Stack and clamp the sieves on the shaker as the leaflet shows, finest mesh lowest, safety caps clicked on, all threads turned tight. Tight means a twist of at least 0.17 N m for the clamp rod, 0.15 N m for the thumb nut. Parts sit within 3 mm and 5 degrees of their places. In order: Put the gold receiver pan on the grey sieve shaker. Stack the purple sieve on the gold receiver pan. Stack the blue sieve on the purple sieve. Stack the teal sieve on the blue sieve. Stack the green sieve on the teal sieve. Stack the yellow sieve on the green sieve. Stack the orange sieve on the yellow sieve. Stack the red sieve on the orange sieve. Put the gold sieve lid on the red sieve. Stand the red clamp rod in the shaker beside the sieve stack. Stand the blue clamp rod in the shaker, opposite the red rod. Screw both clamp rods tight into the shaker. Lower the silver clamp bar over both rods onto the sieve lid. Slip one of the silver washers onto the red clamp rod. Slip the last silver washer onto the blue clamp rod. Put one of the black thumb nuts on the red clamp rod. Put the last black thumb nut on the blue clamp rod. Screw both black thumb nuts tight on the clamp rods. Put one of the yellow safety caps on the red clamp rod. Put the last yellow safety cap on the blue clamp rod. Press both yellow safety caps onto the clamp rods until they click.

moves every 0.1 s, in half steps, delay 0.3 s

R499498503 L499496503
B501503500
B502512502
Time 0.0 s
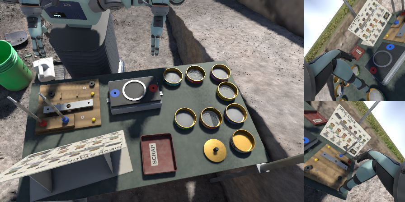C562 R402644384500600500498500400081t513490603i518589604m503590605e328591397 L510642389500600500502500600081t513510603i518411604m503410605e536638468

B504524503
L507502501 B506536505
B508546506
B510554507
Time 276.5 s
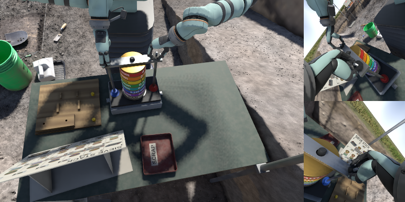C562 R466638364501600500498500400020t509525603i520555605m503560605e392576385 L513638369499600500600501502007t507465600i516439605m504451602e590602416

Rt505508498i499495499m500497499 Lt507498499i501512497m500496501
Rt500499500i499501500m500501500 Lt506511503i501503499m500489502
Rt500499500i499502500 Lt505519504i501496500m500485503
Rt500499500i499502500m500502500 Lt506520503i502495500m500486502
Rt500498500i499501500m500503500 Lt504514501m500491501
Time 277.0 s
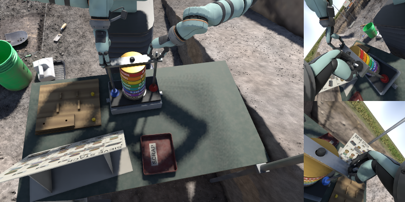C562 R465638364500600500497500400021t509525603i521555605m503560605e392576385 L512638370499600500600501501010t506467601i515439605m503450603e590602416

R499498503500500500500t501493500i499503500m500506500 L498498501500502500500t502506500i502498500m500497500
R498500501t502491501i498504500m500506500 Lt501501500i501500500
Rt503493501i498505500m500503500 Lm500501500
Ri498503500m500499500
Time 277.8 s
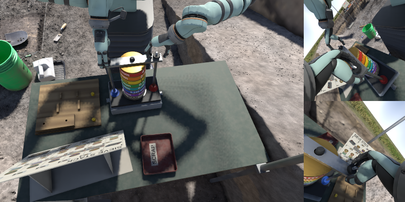C562 R464638364500600500496500400040t511514604i519566606m503567605e392576385 L512638371499600500600501500041t513487604i518434605m503434605e590602417

R494498502499410498500
R496498502499410498500
R498496501499418498500t501501500i500499500m500498500
R497496499499448498500t501505499i499496499
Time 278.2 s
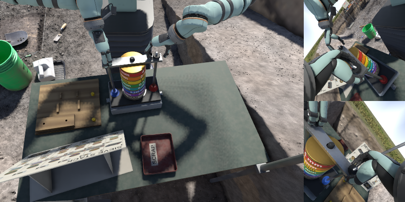C562 R465638364499600500539501408038t512514604i518564606m503565605e381584387 L512638372499600500600501500041t513487604i518434605m503434605e590602417

R496496500t500502500i500497500m500498500
R496498500t500505500i500496500m500498500
R496498500t501514497i500490498m501495498
R496496502500500500500t502523494i499484496m501492498
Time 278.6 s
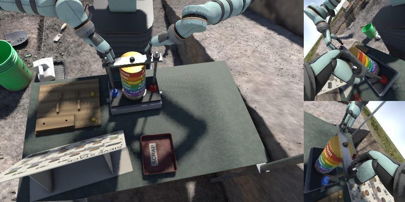C562 R464638364500600500582500442036t513516604i518563605m503564605e372590391 L512638371499600500600501500041t513487604i518434605m503434605e590602417

R496496502t500496501i500501500m500500501
Rt500491502m500502501
Rt500500501i500497499m500499500
Rt501518495i499486497m500494498
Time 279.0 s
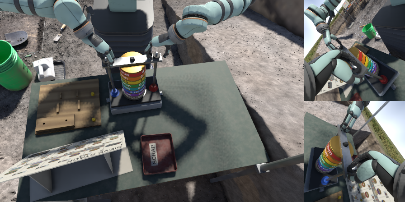C562 R464638364500600500582500443023t513525603i518560605m504560604e372591392 L512638371499600500600501500041t513487604i518434605m503434605e590602417

Rt503531488i499478494m500489497
R497498503t503530486i499476492m500489496
R497498503500502500500t504530485i499475491m500489496
R497496503500516500500t504529486
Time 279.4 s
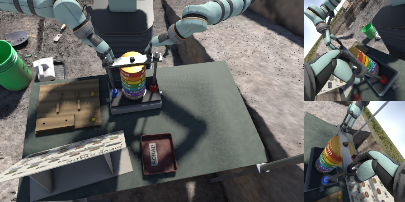C562 R464638363500600500582500443023t513525604i518561605m504560605e371591392 L512638372499600500600501500041t513487604i518434605m503434605e590602417

R498496505500532500500
R500498504500538500500m501490497
R500498504500538500500
R500496504500538500500
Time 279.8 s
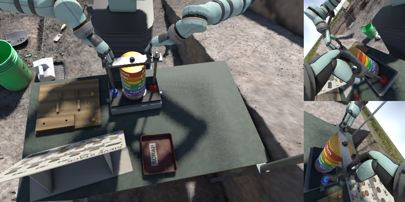C562 R463638363500600500579500439020t513527603i520560605m503557604e372590392 L512638371499600500600501500041t513487604i518434605m503434605e590602417

R499498503500540500500
R500498504500540500500t511529486
R497496503501540502500t513528487i495479492
R497496503501540502500t515526488i495480493
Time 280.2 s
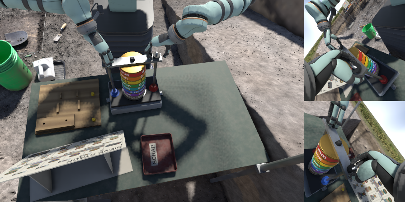C562 R464638364501600500559500419019t508527603i521558605m503558605e375587390 L512638372499600500600501500041t513487604i518434605m503434605e590602417

R497498503500540500500t517525489i496481493
R495498504500542500500i498482494
R495496504500540500500t521524490i498484494m500489496
R495496504500526500500t522523490
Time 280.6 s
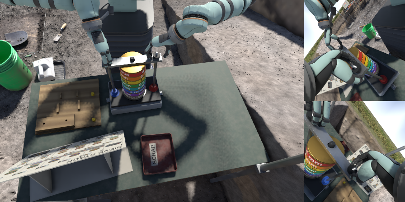C562 R465638364500600500533500406019t503527602i519557605m504559605e382583387 L513638371499600500600501500041t513487604i518434605m503434605e590602417

Rt522522491
R497496503501504502500t522521492m500491497
Rt522522491i495482494
hold
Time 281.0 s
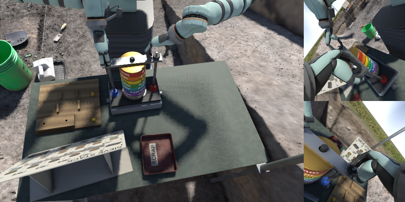C562 R465638364501600499509499400018t502528602i521557605m503559605e388579386 L512638371499600500600501500041t513487604i518434605m503434605e590602417

hold
L497496503
Rt520522491i498482494m500495498 L495496504
Rt518521491m500498499
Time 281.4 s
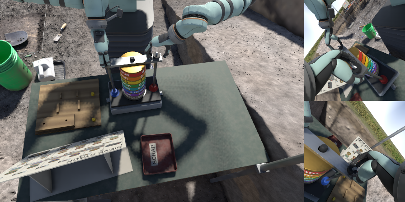C562 R465638364500600499509499400018t502528602i520558605m503558605e388579386 L512638371499600500600501500041t513487604i518434605m503434605e590602417

hold
Rt517520491i500482494m500499500 L504498505500500500500
L503498503
Rt509510497i499491498m500499500
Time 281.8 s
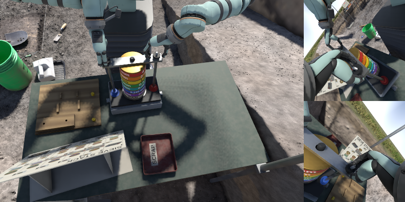C562 R463638363500600499508499400016t508528603i517559605m503553603e388579386 L511638371500600500600500500041t513487604i518434605m503434605e590602416

Rt500499500i499500500m500500499
Ri499501500m500501500
Rt501498500i500501500m500501500
Rt503498500i500501500m500502500
Rt503497501i500502500m500502500
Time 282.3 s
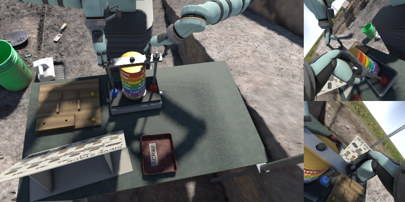C562 R463638364500600499508499400018t506527603i517560606m503554604e388579386 L511638371500600500600500500041t513487604i518434605m503434605e590602416

Rt505488501i500508499m501509500
Rt505488501i501508499m501511500
Rt504492501i501504500m501511501 L499496503
Ri501499500m500503501
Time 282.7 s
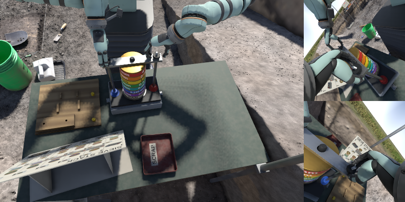C562 R464638364500600499507499400023t506524603i517562606m503557604e389578386 L512638372500600500600500500041t513487604i518434605m503434605e590602416

R497488503i500496500m500498501 L499488503500498500500
R497470503t501500500i500497500 L499472503500492500500
R497458503500498500500t501501500i500500501m500501500 L499460503499488498500t500499500m500501500
R493456503t501500500i500499500m500499500 L500454504499488498500
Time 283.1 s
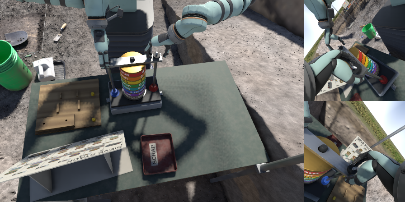C562 R465638364500600500508500400043t512513604i518568605m503569605e389578385 L512638372499600500600501500041t513487604i518434605m503434605e590602416

R474474506500498500500t501502500i500498500 L512462508500486500500
R447500509t501508499i500495499m500496499 L534480514500482500500
R425524512500498500500t500501500i500499500m500499500 L555500522500478500500t500498500i500502500m500501500
R410536514500496500500m500499500 L572512526500474500500t500493500i500505500m500503500
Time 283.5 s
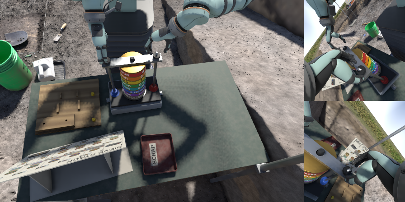C562 R464631364500600500508500400041t512513604i518567606m503567605e387574387 L512632372500600500600500506041t513487604i518434605m503434605e590597417

R411548510 L582520530500472500500t500497500i500502500m500501500
R420556501500498500500 L588526532500472500500t500501500
R445560488500498500500i500499500 L585528531502470499500
R477558477501496502500 L577528528502470499500
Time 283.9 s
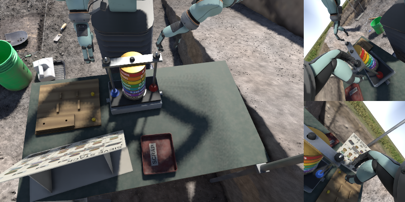C562 R449634366500600500511500401036t513516604i517564605m503565605e372578394 L524630376500600500597500523036t513485604i518436605m503436605e598593431

R499566477 L563528521500476500500
R505582485 L543526514500484500500
R501596497t500502500i500499500 L521518509
R495602509497498499500t500508499i500495499m500498500 L506506504
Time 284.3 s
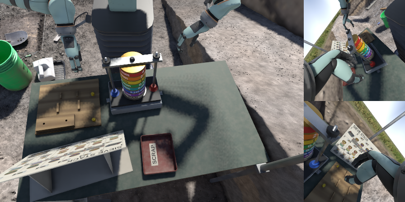C562 R437648364500600500513500401037t513515604i517563605m503564605e362587399 L542636382499600500589501545036t513485604i518437605m503436605e603582452

R491602515497496499500t500503500i500498500m500499500
R491600519499496498500t501509498i500494499m500497499
R490600522500496500500t500497500i500502500m500499500e502560510
R487600521500496500500
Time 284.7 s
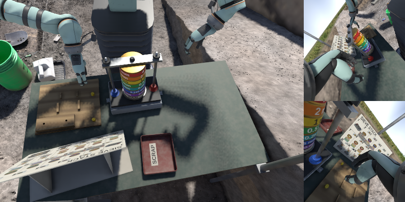C562 R438668362500600500514500401033t513517604i517562605m503564605e363602397 L548641384499600500586501551037t513485604i518437605m503436605e602578456

R489590520i500503501m500500501
R490572517499498498500t500498501
R492546512
R496518506
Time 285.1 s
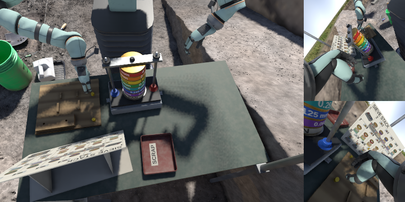C562 R435691366500600500517500401030t513519604i517561605m503562605e364616400 L548641384499600500586501551037t513485604i518437605m503436605e602578456

hold
hold
hold
hold
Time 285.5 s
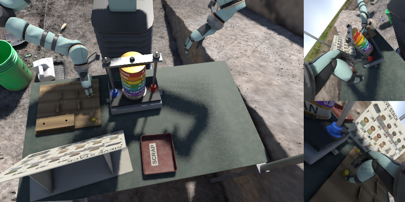C562 R434702368501600500518500402033t513517605i517562606m503562605e364624403 L548641384499600500586501551037t513485604i518437605m503436605e602578456

R500498500
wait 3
R498512501t500503500i500498500m500499500
R498526501499500503500t500508498i500495499m500497499e510512498
R499532503t500501500i500499500m500498500e512516497
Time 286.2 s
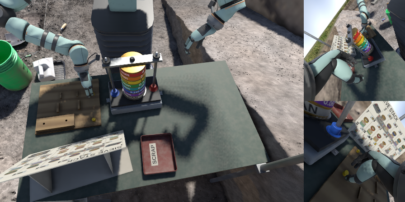C562 R434702368501600500518500402032t513517605i517562606m503562605e364624403 L548641384499600500586501551037t513485604i518437605m503436605e602578456

R498528501t500505499i500496499m500498499
R498516501t500499500i500499500m500499500
R499502503t500503500i500498500m500499500
Rt501508498i500495499m500497500
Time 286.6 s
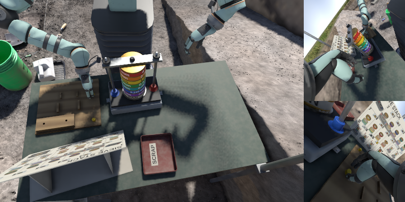C562 R434706368499600500518500402026t513521604i517558605m503560605e366626402 L548641384499600500586501551037t513485604i518437605m503436605e602578456

Rt500502500i500498500m500496500
Rt500501501i500497501m500491501
Ri500498501m500496501
Rt499502501i500496500m500495500
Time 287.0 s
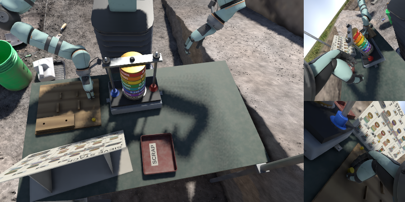C562 R434710368499600500518500402020t513525604i517556605m504558605e366628403 L548641384499600500586501551037t513485604i518437605m503436605e602578456

Rt500504500i500495499m500496499
Ri500497500m500499500
Rt501506498i500496499m500499499
Rt501511496i500493497m500497498
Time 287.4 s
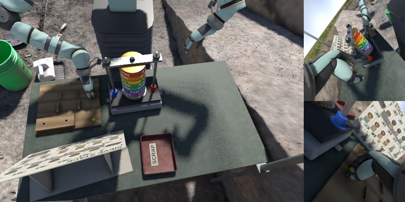C562 R434710368499600500518500402014t513526605i517552605m504552606e366628403 L548641384499600500586501551037t513485604i518437605m503436605e602578456

Rt501514495i500491496m500496498
hold
Ri499490497m500496499
Rt501513496
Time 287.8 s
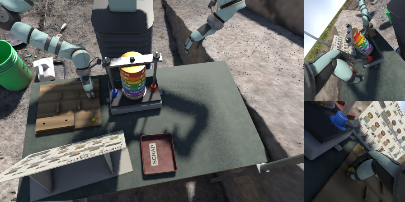C562 R434710368499600500518500402010t513528604i518551605m503549605e366628403 L548641384499600500586501551037t513485604i518437605m503436605e602578456

hold
R498494501t502514495i499490496m501496498
R500480500
R502458499
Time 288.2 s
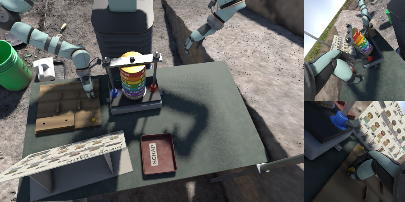C562 R434710368499600500518500402008t513529604i518550605m503549605e366628403 L548641384499600500586501551037t513485604i518437605m503436605e602578456

R504430494
R505410487e490440482
R506398484e491430480
R508394483e493430483
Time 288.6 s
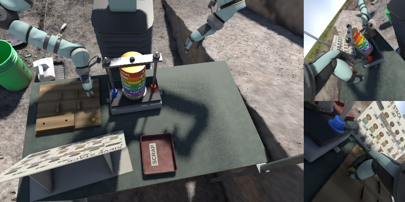C562 R434705368499600500518500402008t513529604i517550605m504549605e365625402 L548641384499600500586501551037t513485604i518437605m503436605e602578456

R508394483e495432487
R506394484e496430491
R505394487e496430495
R505394491e496430500
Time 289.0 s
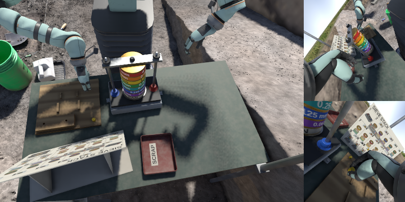C562 R436684364500600499518500402008t513529604i517550605m504549605e363612399 L548641384499600500586501551037t513485604i518437605m503436605e602578456

R502394499e492430506
R498394505e494430511
R495402515
R499410524
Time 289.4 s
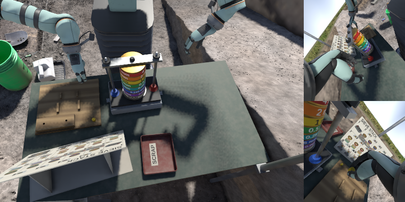C562 R437662361500600500518500402008t513529604i517550605m504549605e362596398 L548641384499600500586501551037t513485604i518437605m503436605e602578456

R523426529
R552440526500496500500
R571460520502484499500
R581472516502472499500 L501498502
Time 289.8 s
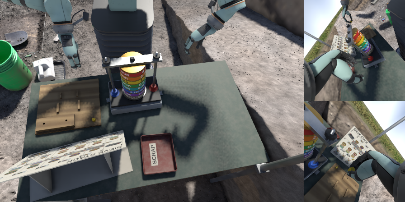C562 R437640364499600499518499402008t513529604i517550605m504549605e361582401 L548641384499600500586501551037t513485604i518437605m503436605e602578456

R590478512500466500500
R598482511500466500500
R600486510499468498500
R602488509499470498500
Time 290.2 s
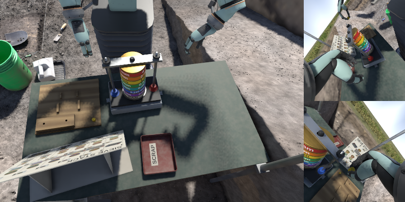C562 R449631368500600500526500403008t513529604i517550605m504549605e370576395 L548641384499600500586501551037t513485604i518437605m503436605e602578456

R603490508499470498500
R603492508499468498500
R600494505499466498500
R596494505499466498500
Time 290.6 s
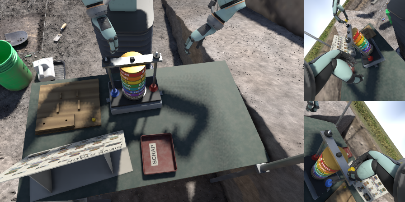C562 R474628370499600500551501414008t513529604i517550605m504549605e387577386 L548641384500600500586501551037t513485604i518437605m503436605e602578456

R589496506499472498500
R580500505499480498500
R561504505498490496500
R540508503
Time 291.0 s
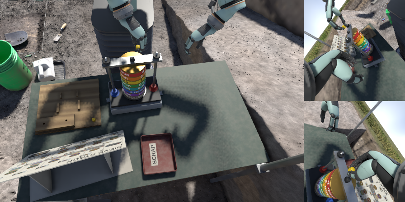C562 R496627372498600500571501430008t513529604i517550605m504549605e405580382 L548641384499600500586501551037t513485604i518437605m503436605e602578456

R518506501499500498500
hold
hold
hold
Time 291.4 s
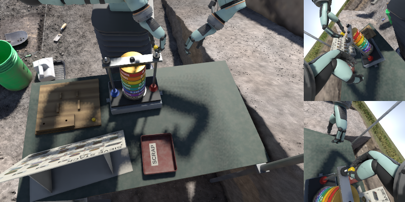C562 R510628372499600500577501436008t513529604i517550605m504549605e418583381 L549641384499600500586501551037t513485604i518437605m503436605e602578456

R498504501499500498500
R497508499
hold
R496500502
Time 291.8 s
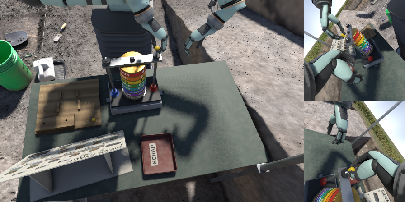C562 R511629372499600500577500436008t513529604i517550605m504549605e419583381 L548641384499600500586501551037t513485604i518437605m503436605e602578456

R497504503
R496508502
R498510501
R499510503t501513495i500489496
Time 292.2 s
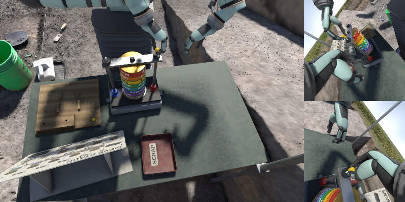C562 R511630372500600500577500436008t513529604i517550605m504549605e418584381 L548641384499600500586501551037t513485604i518437605m503436605e602578456

hold
hold
hold
hold
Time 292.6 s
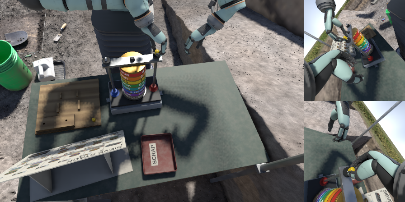C562 R511633372500600500577500436008t513529604i518550605m504549605e418586381 L548641384499600500586501551037t513485604i518437605m503436605e602578456

hold
R497498503
hold
R497498503502500499500
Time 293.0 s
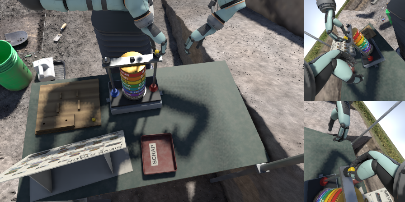C562 R511633372500600500577500436008t513529604i519549605m504549605e418586381 L548641384499600500586501551037t513485604i518437605m503436605e602578456

hold
hold
Rt501507498i499495498m500498499
Rt501500500i500499500m500499500
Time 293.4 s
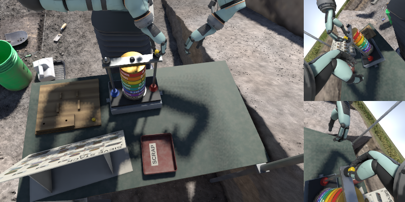C562 R511633372500600500577500436007t513529604i519549605m504549605e418586381 L548641384499600500586501551037t513485604i518437605m503436605e602578456

Rt500499500i500501500m500501500
Rt500499500i500501500m500502500
Rt500498500i500502500m500503500
Rt500498500i500503500m500503500
Rt500497500i500504500m500504500
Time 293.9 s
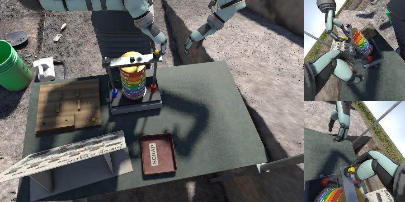C562 R511633372500600500577500436010t513528604i519551605m504550605e418586381 L548641384499600500586501551037t513485604i518437605m503436605e602578456

hold
Rt500498500m500503500
Rt500498500i499501500
R499486503i499501500
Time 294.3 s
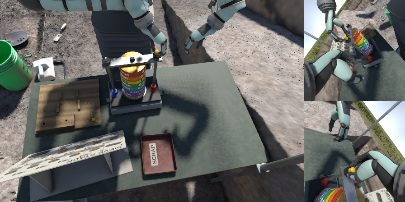C562 R511633372500600500577500436016t512525604i519554605m504553605e418586381 L548641384499600500586501551037t513485604i518437605m503436605e602578456

R499468503
R496454500t500498500m500501500
R491452499
R474466489
